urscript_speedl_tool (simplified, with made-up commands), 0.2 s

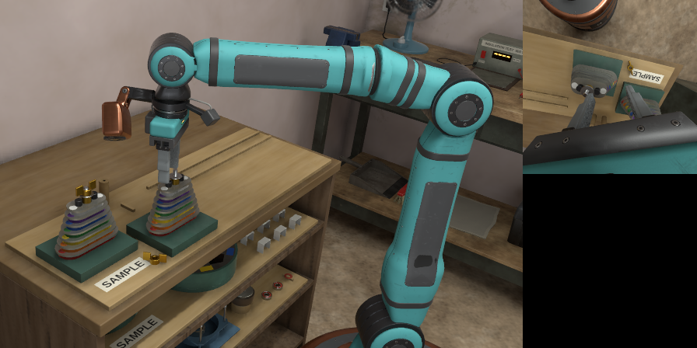R -124 582 1088, 0 100 0, -15 0 -99, 56. Camera 772, 5 47 88, 99 -10 0

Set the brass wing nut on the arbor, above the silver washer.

speedl(in_tool([-0.010, 0.046, 0.038, 0.00, 0.00, -1.13]), a=5)
rq_move(126)
